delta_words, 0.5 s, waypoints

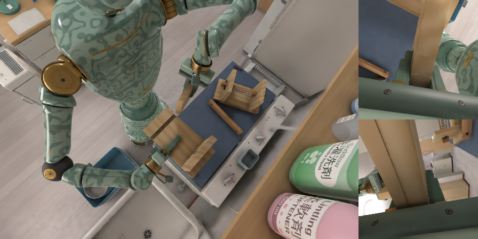R 43 688 124, 67 0 74, -1 100 2, 26. L 81 600 297, -17 95 -28, -86 -1 50, 22. Base. Camera 1776, 7 95 29, 100 -7 0

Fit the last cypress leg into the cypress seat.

R left 1 up 2 tipaway 0 close 10 L left 10 down 2 near 7 tipright 1 close 22 B500500500
